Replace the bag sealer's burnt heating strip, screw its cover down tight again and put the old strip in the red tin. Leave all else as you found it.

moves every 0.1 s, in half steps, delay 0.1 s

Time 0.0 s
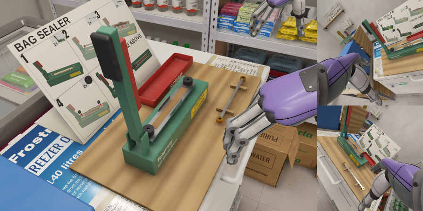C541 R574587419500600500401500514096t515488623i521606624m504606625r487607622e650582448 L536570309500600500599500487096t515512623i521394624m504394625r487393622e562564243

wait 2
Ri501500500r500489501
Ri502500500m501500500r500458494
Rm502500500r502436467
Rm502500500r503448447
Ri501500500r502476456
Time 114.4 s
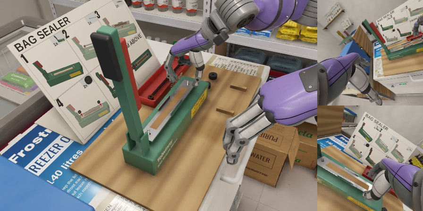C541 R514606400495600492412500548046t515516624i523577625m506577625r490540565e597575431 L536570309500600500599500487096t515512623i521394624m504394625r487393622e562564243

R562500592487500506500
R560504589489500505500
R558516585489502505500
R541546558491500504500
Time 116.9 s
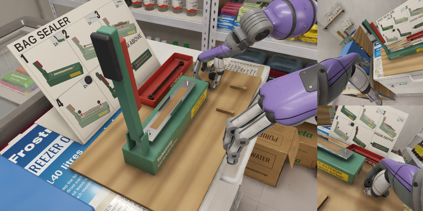C541 R531631425488597480413499549027t515526625i524569626m506569626r490540566e631586447 L536570309500600500599500487096t515512623i521394624m504394625r487393622e562563243

Ri500495500
Rt500499500i500499500m500495500
Rt500499499m500494499
Rm500493499
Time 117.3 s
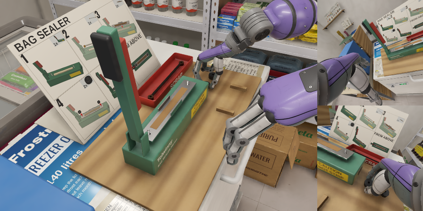C541 R531631425488597480413499549022t515528625i524566626m506565626r490540566e631586447 L536570309500600500599500487096t515512623i521394624m504394625r487393622e562563243

Rt500503499i500498499m500499499
Rt500509499i499495499m500498499r500500499
Rt501513497i499493498m500496498r500500497
R500498500t501515496i499493498m500494497
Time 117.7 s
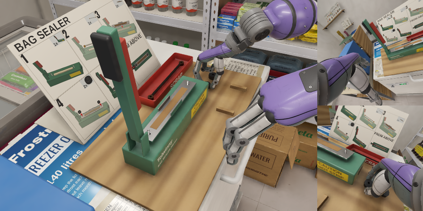C541 R531631425488597480413499549021t515528624i524564625m506563625r490540566e631586447 L536570309500600500599500487096t515512623i521394624m504394625r487393622e562563243

R500478500r500500497
R500450500i499492498m500493498r500500497e498484501
R500424500t501509498i499494499m500496499e496478500
R499406498r500500497e490480498
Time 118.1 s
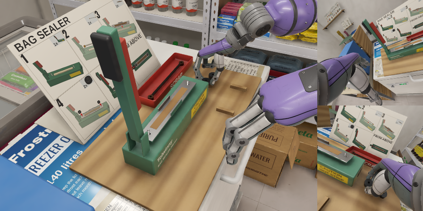C541 R531626425488597479413500549019t515529624i524564625m506563625r490541562e631584447 L536570309500600500599500487096t515512623i521394624m504394625r487393622e562564243

R493402490r500500497e479476497
R484408476i499494498
R467446449t502509498r500501497
R449478425
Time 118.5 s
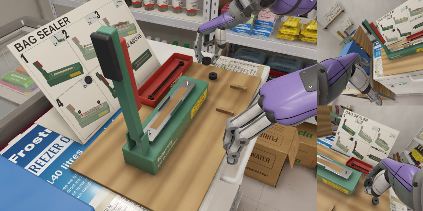C541 R530605423488597479413500549020t515529624i524564626m506563625r490541559e626579446 L536570309500600500599500487096t515512623i521394624m504394625r487393622e562564243

R440496411
R441500408r500501499
R445502411t501510497
R443502412t501510498r499502499e424486452
